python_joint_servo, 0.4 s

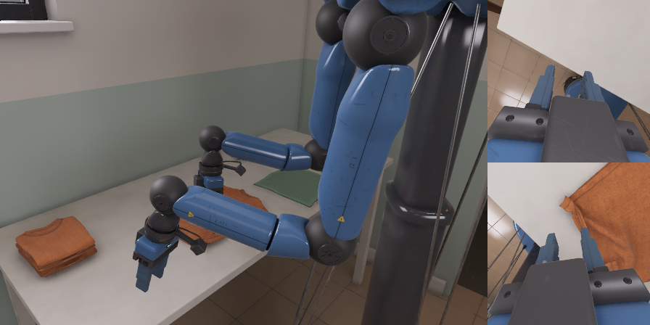R joints -14 -4 112 4 -104 -13, 406 -121 927, 5 8 -100, 46 -89 -5, 36. L joints -7 0 106 -1 -91 -12, 486 172 927, 26 -1 -97, -31 -95 -8, 42. Torso joints 790. Base. Camera 232 776 1484, 7 -91 -40, -100 -9 2
right.servo_j([-0.240, -0.074, 1.947, 0.066, -1.807, -0.222])
right.gripper.move(0.036)
left.servo_j([-0.121, -0.006, 1.855, -0.023, -1.588, -0.213])
left.gripper.move(0.042)
torso.move(0.790)
base.move(0.000, 0.000, 0.000)

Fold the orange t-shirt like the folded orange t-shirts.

right.servo_j([-0.144, -0.010, 1.876, 0.053, -1.785, -0.506])
right.gripper.move(0.033)
left.servo_j([-0.273, 0.039, 1.811, -0.066, -1.666, 0.199])
